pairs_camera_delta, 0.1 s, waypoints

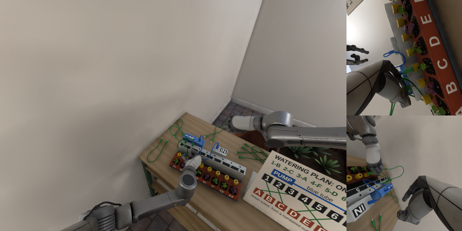R 294 75 746, -7 30 95, -96 -28 2, 14, tips 15 29 134, 16 73 135, 7 47 80, -11 43 71. L 79 214 810, -38 -29 88, -91 30 -30, 0, tips 18 -40 122, 19 -60 123, 7 -49 68, -11 -47 60. Base. Head 0 42. Camera 817, 0 -74 -67

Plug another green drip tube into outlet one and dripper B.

R: position x=+1 y=+0 z=+1 rotation rx=+0.4 ry=-0.3 rz=-0.5 grip=+1 thumb thumb_x=+0 thumb_y=-1 thumb_z=+0 index index_x=+0 index_y=+0 index_z=+1 middle middle_x=+0 middle_y=+0 middle_z=+0 ring ring_x=+0 ring_y=+0 ring_z=-1 | L: position x=+0 y=+1 z=+0 rotation rx=+0.0 ry=-0.1 rz=+0.1 thumb thumb_x=+3 thumb_y=-30 thumb_z=-16 index index_x=+6 index_y=+27 index_z=-19 middle middle_x=+0 middle_y=+0 middle_z=+0 ring ring_x=+0 ring_y=+0 ring_z=+0 | base forward=+0 left=+0 turn_left=+0.1 | head pan=-0.1 tilt=+0.0
